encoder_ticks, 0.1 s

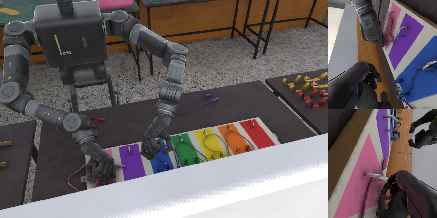R joints 77 5 -75 60 16 -40 -7, 745 34 27, 74 -31 -60, 43 90 7, 3, tips 16 34 106, 18 58 109, 6 45 63, -10 43 56, -22 42 51. L joints 81 41 -66 68 87 -42 -76, 739 246 86, 69 15 -71, -21 98 -1, 13, tips 18 -27 106, 18 -67 108, 7 -43 74, -10 -40 66, -21 -40 60. Torso joints 189. Base. Camera 1254 126 748, -74 19 -65, 26 97 -1
2921,2106,1195,2725,2233,1593,1974,3,16,34,106,18,58,109,6,45,63,-10,43,56,-22,42,51,2969,2509,1302,2819,3035,1575,1184,13,18,-27,106,18,-67,108,7,-43,74,-10,-40,66,-21,-40,60,189,0,0,2048

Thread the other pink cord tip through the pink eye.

2921,2105,1195,2725,2233,1594,1974,10,17,29,107,17,65,108,7,44,67,-10,41,58,-22,41,52,2969,2509,1302,2818,3035,1575,1183,13,18,-27,106,18,-67,108,6,-44,74,-10,-40,66,-21,-39,60,189,0,0,2048
